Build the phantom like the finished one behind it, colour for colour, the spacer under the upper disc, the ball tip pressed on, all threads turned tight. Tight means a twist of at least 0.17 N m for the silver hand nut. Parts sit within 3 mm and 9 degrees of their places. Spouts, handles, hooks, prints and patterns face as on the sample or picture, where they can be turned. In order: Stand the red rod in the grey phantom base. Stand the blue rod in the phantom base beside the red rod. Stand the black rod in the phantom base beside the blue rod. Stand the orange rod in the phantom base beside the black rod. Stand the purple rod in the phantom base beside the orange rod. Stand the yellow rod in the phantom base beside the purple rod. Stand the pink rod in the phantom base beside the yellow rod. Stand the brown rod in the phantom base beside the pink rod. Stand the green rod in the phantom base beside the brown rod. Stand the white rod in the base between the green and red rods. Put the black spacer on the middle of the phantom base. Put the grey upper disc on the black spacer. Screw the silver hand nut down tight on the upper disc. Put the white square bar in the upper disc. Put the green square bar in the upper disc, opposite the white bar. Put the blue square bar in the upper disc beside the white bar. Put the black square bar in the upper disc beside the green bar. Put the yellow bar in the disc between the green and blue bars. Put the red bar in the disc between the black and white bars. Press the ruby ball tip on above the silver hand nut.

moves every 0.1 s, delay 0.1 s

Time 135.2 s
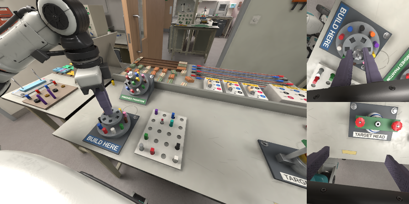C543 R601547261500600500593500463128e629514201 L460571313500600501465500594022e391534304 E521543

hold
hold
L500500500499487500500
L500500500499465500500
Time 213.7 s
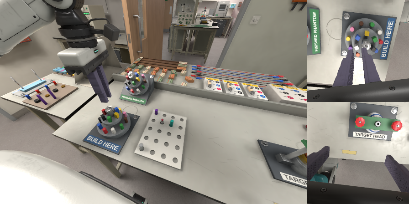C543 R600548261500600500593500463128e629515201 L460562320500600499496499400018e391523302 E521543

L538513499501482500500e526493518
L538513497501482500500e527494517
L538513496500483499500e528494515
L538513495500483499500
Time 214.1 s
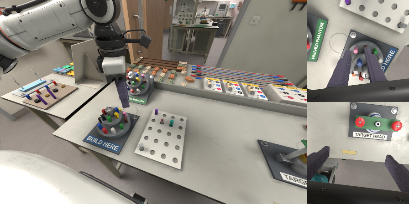C543 R601548261500600500593500463128e629514201 L477567319499600500524500403031e404519310 E521543

L538513495500482499500
L538513496500482499500
L537513496500482499500
L537513496500482500500
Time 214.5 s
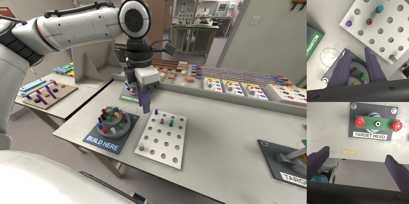C543 R600547261500600500593500463128e629514201 L494573317500600500549500413031e418517317 E521543

L535514496500483500500
L530516496500484499500e527500505
L520516497501490499500e517501503
L511513499e508503502
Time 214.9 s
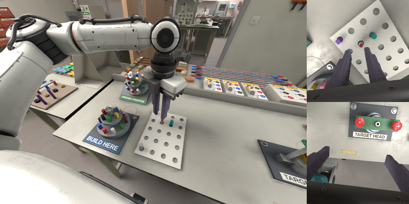C543 R600548261500600500593500463128e629515201 L508580315500600500569500428031e433517320 E521543

L504507499500500499500
hold
hold
hold
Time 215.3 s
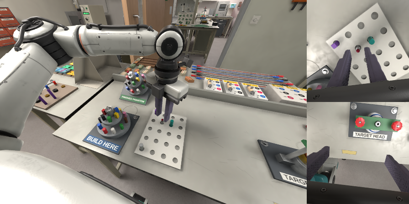C543 R600548261500600500593500463128e629515201 L510582315500600500570500429031e435518321 E521543

L500508500
L500516500
L500518500
L500514500
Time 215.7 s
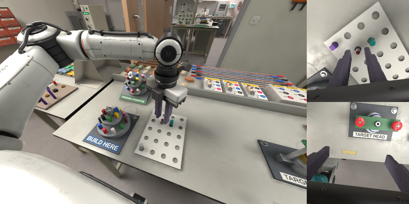C543 R600548261500600500593500463128e629515201 L510587315500600500570500429031e435519321 E521543

L500507500
hold
L500500500
L500500500500500500477
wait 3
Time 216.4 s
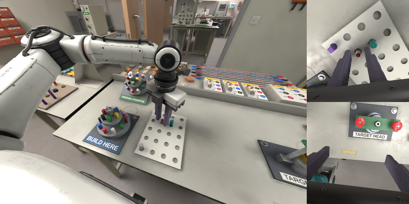C543 R600548261500600500593500463128e629515201 L510590315500600500570500429031e435521321 E521543

hold
hold
hold
hold
L500500500500500500497
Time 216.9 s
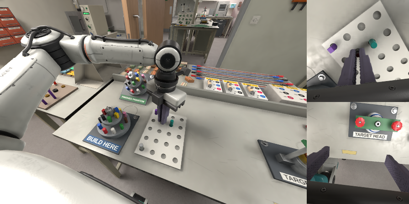C543 R600548261500600500593500463128e629515201 L510590315500600500570500429008e435521321 E521543

hold
hold
L499488500
L496476500
L485469500
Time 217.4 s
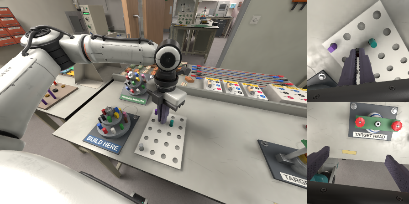C543 R600548261500600500593500463128e629515201 L510588315500600500570500429007e435520321 E521543

L473467499e475485492
L464471499e465487489
L459477498
L456480498
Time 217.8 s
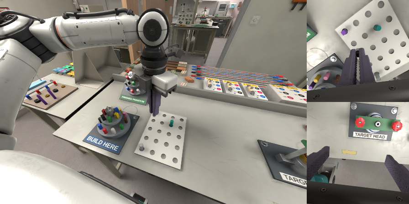C543 R600548261500600500593500463128e629515201 L499574315501600500570500429007e424515318 E521543

L455480499
L455481498
L455481498
L456482499
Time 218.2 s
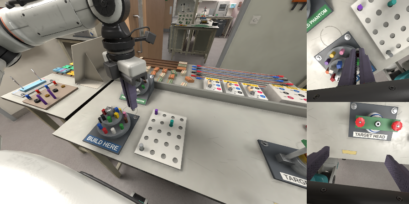C543 R601547261500600500593500463128e629515201 L480565314501600500570500429007e406515311 E521543

L458485499
L468493499
L480501499
L490503500
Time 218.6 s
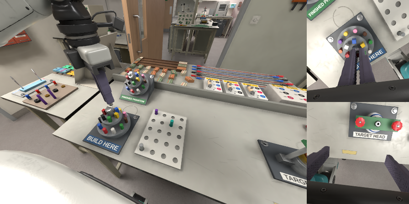C543 R601547261500600500593500463128e629515201 L462559313501600500570499429007e393519302 E521543

L497502500
hold
hold
hold
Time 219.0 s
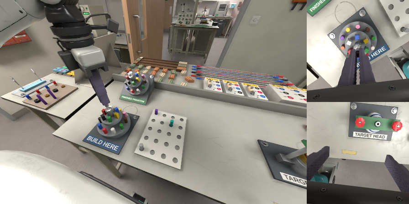C543 R601548261500600500593500463128e629515201 L460560313500600500570500429007e391520301 E521543

L500502500
L500504500
L500505500
L499505500
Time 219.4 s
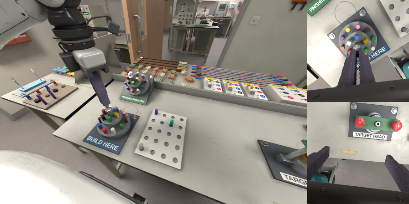C543 R600547261500600500593500463128e629515201 L460561313500600500570500429007e391521301 E521543

L499506500
L499507500
L499509500e498501498
L499511500e499500498
